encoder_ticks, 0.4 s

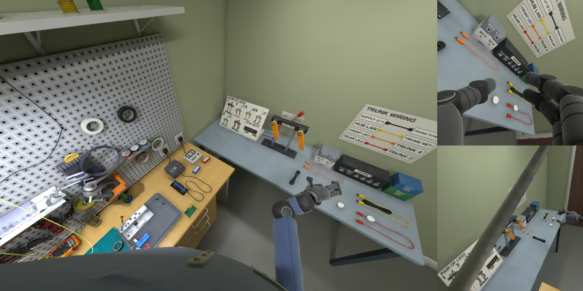R joints -8 3 -13 121 64 -33 16, 668 -401 245, 71 -62 -34, -20 -64 75, 44, tips 0 -34 177, 15 33 178, -15 32 178. Torso joints 903. Base. Camera 129 21 959, 65 22 -73, 32 -95 0
1958,2085,1904,3429,2774,1674,2235,44,0,-34,177,15,33,178,-15,32,178,903,0,0,2048

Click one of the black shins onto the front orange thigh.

1987,2107,1899,3435,2767,1535,2059,44,0,-34,176,15,33,178,-15,33,178,902,0,0,2048
